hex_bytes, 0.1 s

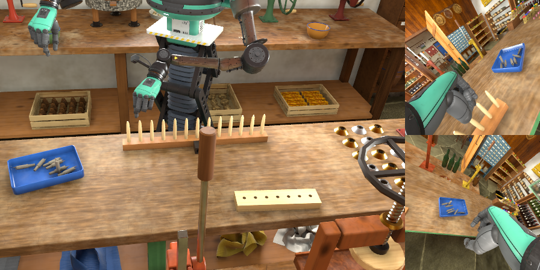R -480 584 1246, 0 100 0, -22 0 -98, 19, tips 15 23 125, 15 70 125, 6 44 74, -10 41 66, -21 39 59. L -185 770 1156, -18 94 -28, 29 33 90, 0, tips 21 -44 81, 17 -48 125, 6 -44 74, -10 -41 67, -22 -38 60. Base. Camera 913, 3 59 81, 100 -6 0

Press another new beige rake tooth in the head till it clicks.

800800800800800800D008008008008008008008008008008008008008008008007E981383C800800800FFF800800800800800800800800800800800800800800800800800800
